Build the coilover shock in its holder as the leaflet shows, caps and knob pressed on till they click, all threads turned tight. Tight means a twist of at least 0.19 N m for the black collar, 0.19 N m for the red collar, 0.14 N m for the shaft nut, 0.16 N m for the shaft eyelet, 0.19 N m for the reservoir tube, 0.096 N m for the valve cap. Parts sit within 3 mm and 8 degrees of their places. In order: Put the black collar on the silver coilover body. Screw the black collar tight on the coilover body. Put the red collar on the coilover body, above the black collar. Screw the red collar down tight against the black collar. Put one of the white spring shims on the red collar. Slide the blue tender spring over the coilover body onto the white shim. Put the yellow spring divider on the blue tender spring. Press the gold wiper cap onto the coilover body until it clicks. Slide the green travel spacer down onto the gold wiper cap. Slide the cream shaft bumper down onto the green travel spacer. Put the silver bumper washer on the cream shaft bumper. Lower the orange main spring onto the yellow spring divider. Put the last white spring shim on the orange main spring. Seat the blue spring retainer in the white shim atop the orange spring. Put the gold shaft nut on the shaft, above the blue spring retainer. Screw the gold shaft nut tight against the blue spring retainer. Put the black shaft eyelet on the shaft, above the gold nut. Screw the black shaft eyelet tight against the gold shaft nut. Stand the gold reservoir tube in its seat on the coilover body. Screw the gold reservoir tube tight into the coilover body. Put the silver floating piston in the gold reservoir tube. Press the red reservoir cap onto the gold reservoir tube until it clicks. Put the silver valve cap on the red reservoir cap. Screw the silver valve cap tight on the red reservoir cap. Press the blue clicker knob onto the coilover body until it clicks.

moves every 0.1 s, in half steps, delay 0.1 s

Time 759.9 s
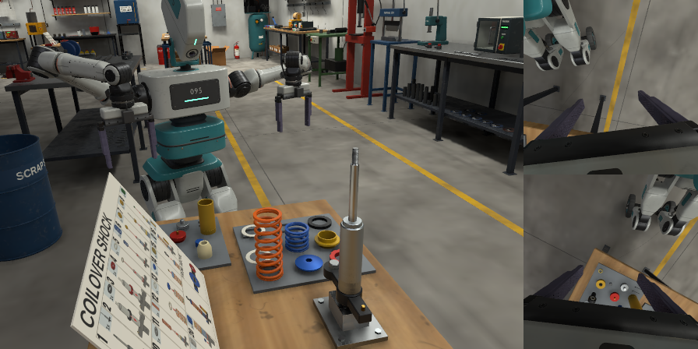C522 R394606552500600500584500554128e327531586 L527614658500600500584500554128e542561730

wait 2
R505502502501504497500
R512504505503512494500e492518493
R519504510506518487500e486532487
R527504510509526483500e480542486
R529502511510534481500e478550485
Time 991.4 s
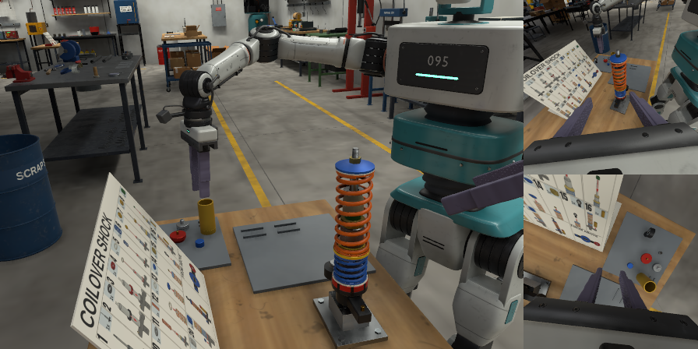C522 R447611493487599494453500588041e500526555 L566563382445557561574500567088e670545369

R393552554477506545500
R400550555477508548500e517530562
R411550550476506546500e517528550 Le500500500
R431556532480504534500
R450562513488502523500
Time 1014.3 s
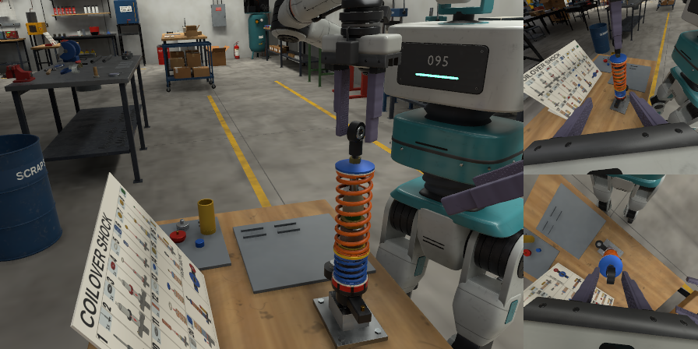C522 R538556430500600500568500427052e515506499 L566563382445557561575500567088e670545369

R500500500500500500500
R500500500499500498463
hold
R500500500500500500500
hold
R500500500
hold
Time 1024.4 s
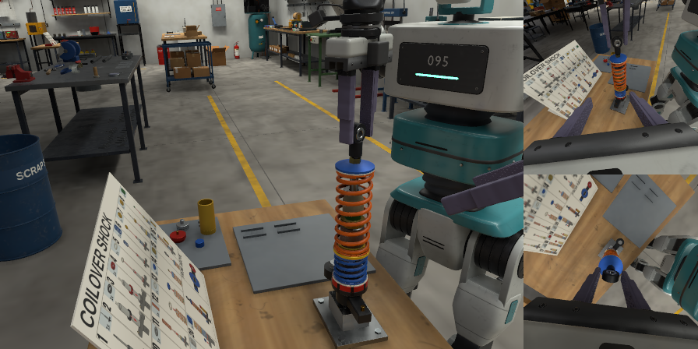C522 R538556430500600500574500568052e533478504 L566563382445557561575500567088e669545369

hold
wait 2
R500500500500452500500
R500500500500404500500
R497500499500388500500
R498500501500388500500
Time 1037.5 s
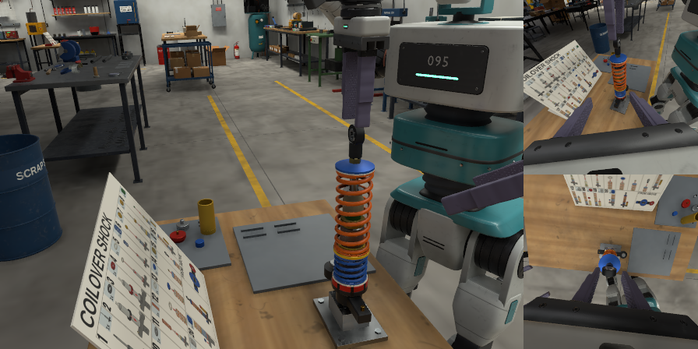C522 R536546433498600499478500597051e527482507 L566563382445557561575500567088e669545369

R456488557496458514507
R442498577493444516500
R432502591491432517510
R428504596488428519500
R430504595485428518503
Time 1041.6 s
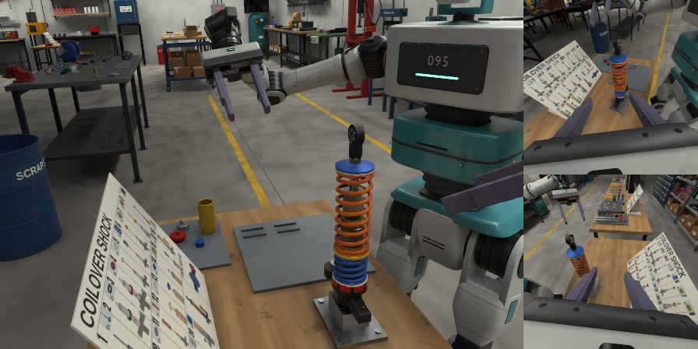C522 R486551459523557421403512480064e506560562 L566563382445557561575500567088e670545369

R437552554487512498500e534558524
R439558562490514499500e538552527
R441562570491516500500e540548530
R443566578494516501500e544544533
R449568584497518502500e544538533
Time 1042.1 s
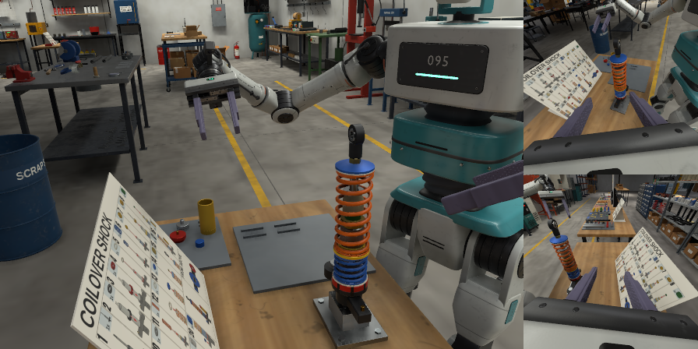C522 R469567476513547413401511491064e517575569 L566564382445557561575500567088e670545369

R456568589498518501500e545532534
R461570593501518502500e545526534
R467568597504518502500e544522533
R475564597505516504500e544518533
R482560598506516503500e541512532
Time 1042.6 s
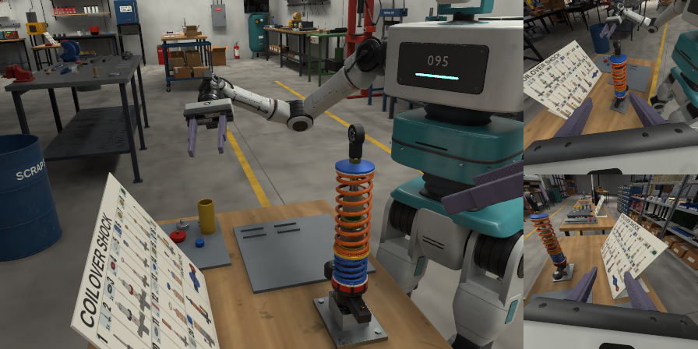C522 R458587505496547412401508509064e530582579 L566563382445557561575500567088e670545369

R485554596508516502500e540508530
R491550593508514502500
R495544588506512503500
R498538582508512502500
R501534575508510502500
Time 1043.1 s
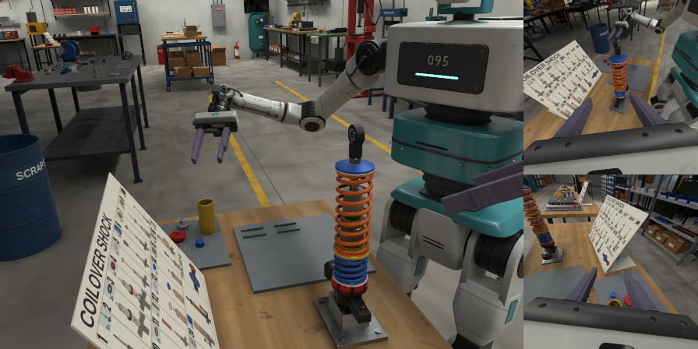C522 R455599528484551416403505522064e540584587 L566563382445557561575500567088e670545369

R504528567508508502500
R504524560508508502500
R505520550505506502500
R506514538505504502500
R502510529504504500500
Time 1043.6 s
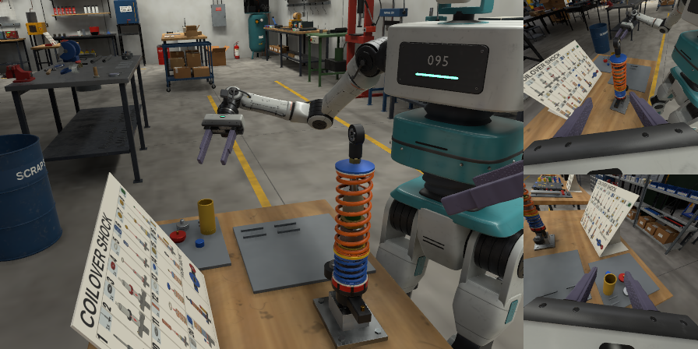C522 R457606546476556421404501529064e546583591 L566563382445557561575500567088e670545369

R501506518
hold
R501500502501500502500
hold
hold
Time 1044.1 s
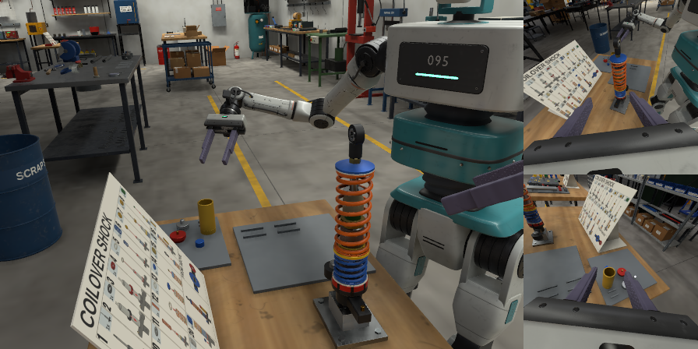C522 R457607548475557422405500530064e547583592 L566563382445557561575500567088e670545369

hold
R499522494
R495546487499500498500
R492570482
R492582477
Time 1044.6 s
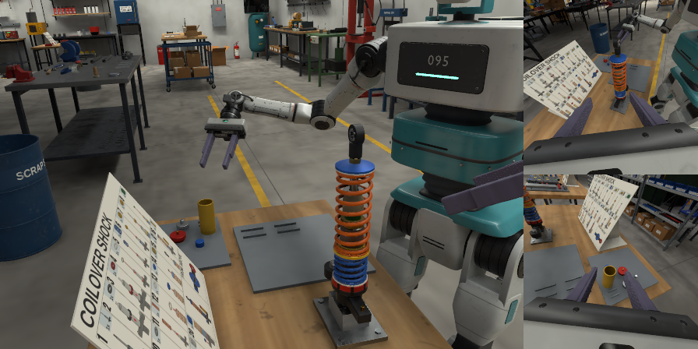C522 R456616546476557422405501530064e547585589 L566563382445557561575500567088e670545369

R493586476
R492580477503502501500
R495564482
R496542489
R499522494
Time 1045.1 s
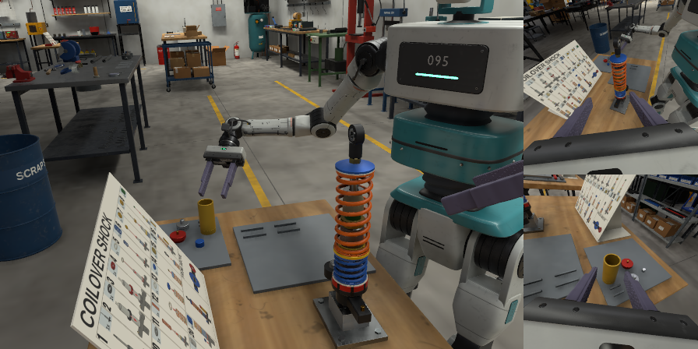C522 R454634541475558422405500531064e545590583 L566563382445557561575500567088e670545369

R499506498500500500500
hold
hold
hold
R496514484
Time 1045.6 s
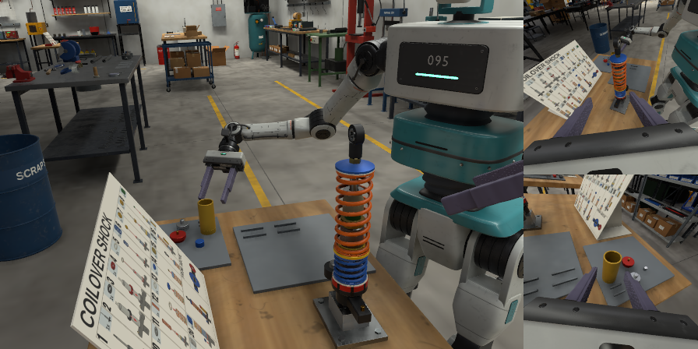C522 R454636540475558422405500531064e545590583 L566563382445557561575500567088e670545369

R489528469
R486536460e486516467
R485538458
R488536463
R492528474
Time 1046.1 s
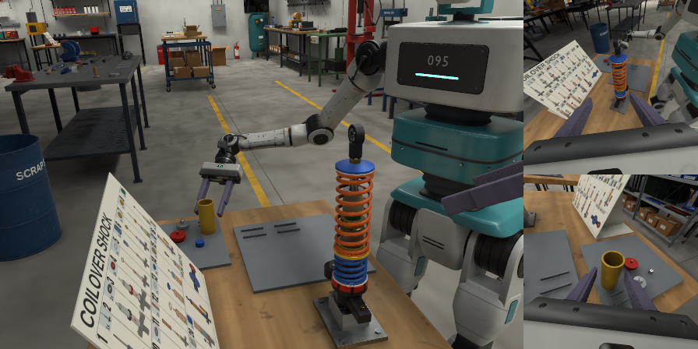C522 R451645531475557422405500531064e541593575 L566563382445557561575500567088e670545369

R496516489
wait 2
R501498502500500500474
hold
R500500500
hold
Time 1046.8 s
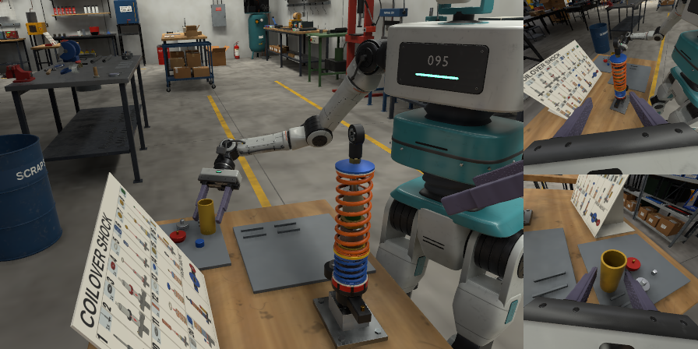C522 R450647529475557422405500531064e540593574 L566563382445557561575500567088e670545369

hold
hold
hold
hold
R502474499
R505448497
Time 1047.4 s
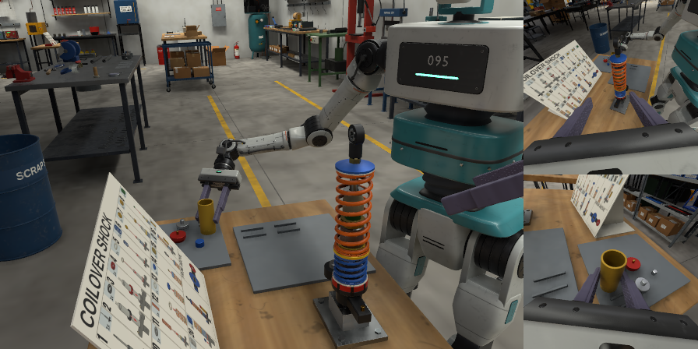C522 R451647529475558422405501531047e541593575 L566563382445557561575500567088e670545369

R518426487
R537418477500500500500e543506526
R557416463502500499500e555510524
R574416449
R585420438500490500500
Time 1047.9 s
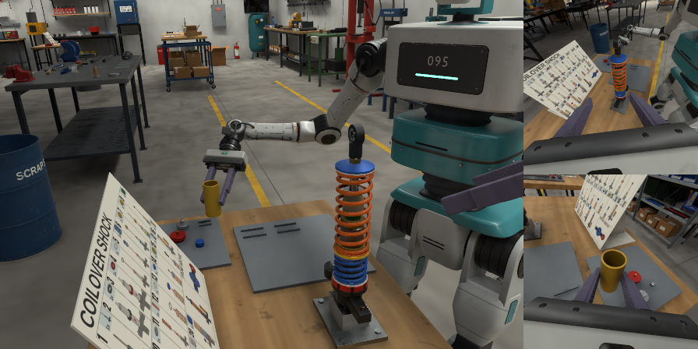C522 R463624521474560424405500532047e554594583 L566563382445557561575500567088e669545369

R588430432502480499500
R587442423503470498500
R591452416503458498500e472490500
R592460411504450500500e452490488
R592466406504446500500e437488483
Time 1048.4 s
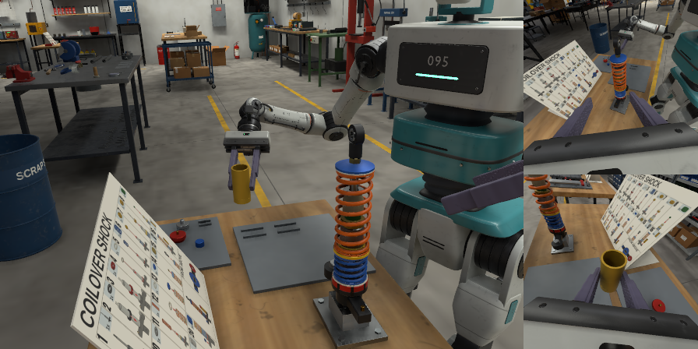C522 R485610502495563422400500507047e551592584 L566563382445557561575500567088e669545369

R592472406502442499500e429488469
R591476405497438499500e427494449
R587484402493436499500e429502428
R586490401491436496500e436510408
R585496399490442494500e450514395
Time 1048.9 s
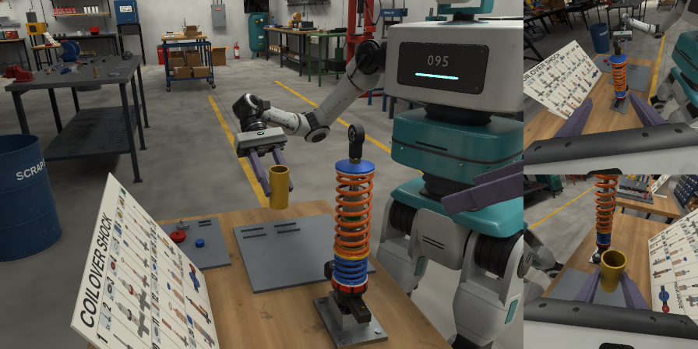C522 R512604474542562434415501447047e532591568 L566563382445557561575500567088e669545369

R584502401491452496500e466514395
R578506414494468497500e488514415
R569508427496482498500e504516438
R553508444e510514460
R537506463e510512478
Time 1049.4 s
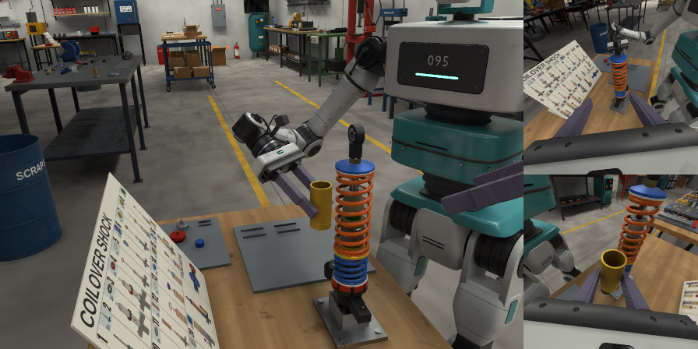C522 R532606452561557446433501426047e529595547 L566564382445557561575500567088e669545369

R518502483
R504502495
hold
hold
R500498500
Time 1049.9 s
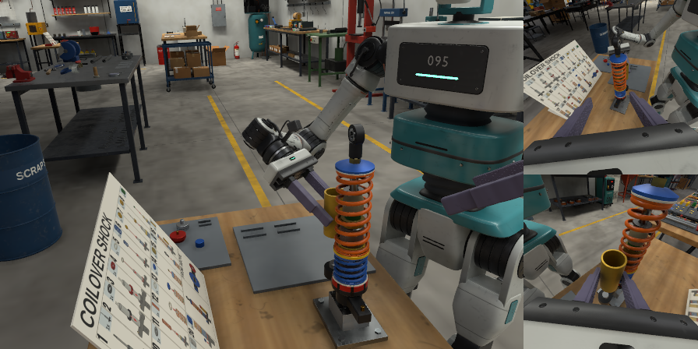C522 R534607450561557445433501426047e530596546 L566563382445557561575500567088e669545369

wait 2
R501520502
R502544503
R503560505
R503562505
R504556502
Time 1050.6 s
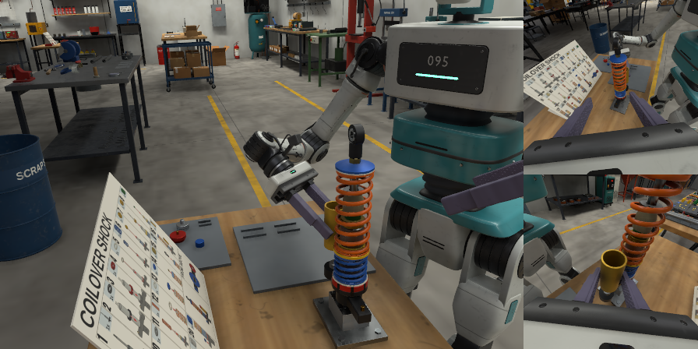C522 R535619451561557445433501426047e534598549 L566563382445557561575500567088e669545369

R500544500
R500530500
R500520500
R500510500
hold
